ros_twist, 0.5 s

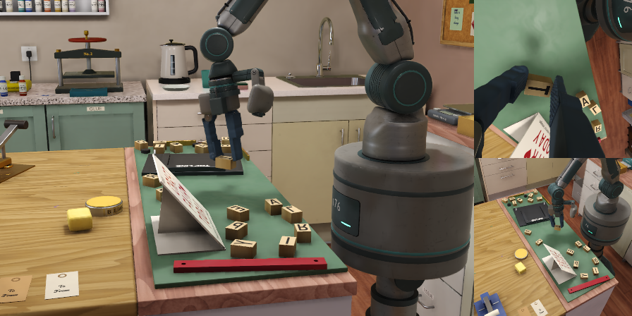R 440 0 103, -13 15 -98, -68 70 20, 38. Base. Camera 817 1267 429, -28 -93 -24, -96 29 0

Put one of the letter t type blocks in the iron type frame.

twist: {linear: {x: -0.009, y: -0.274, z: -0.011}, angular: {x: 0.01, y: 0.00, z: -1.41}}
gripper: {position: 0.034}
cmd_vel: {linear: {x: 0.000, y: 0.000}, angular: {z: 0.000}}
